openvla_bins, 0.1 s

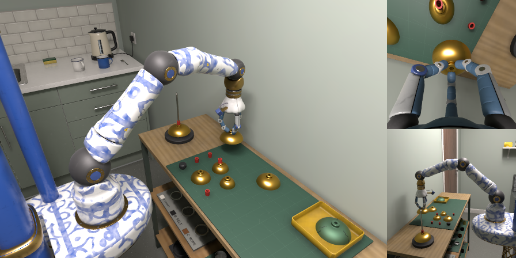R 155 2 1123, 3 86 51, -32 -48 82, 17, tips 0 -16 147, 14 8 146, -15 8 146. Base. Camera 706, -3 -86 -51

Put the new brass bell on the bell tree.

115 112 129 128 121 124 4 128 128 128 128 128 128 128 128 128 128 128 128
